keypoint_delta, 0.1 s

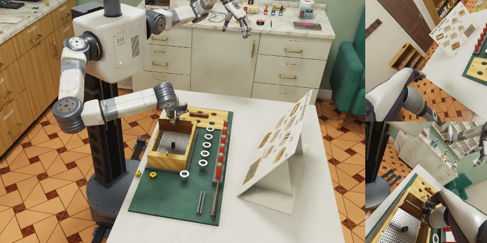R -20 813 1141, 10 99 5, 24 -7 97, 0, tips 15 40 124, 24 54 125, 6 55 125, -10 42 56, -22 42 51. L 254 617 1590, 0 100 0, -78 0 62, 96, tips 15 12 123, 21 -106 124, 4 -106 125, -13 -107 122, -28 -104 102. Base. Camera 1810, 1 58 81, 100 -2 0

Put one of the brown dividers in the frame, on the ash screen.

R499502501t502511496i499494498m500494497r500500500l500500500 L500500500
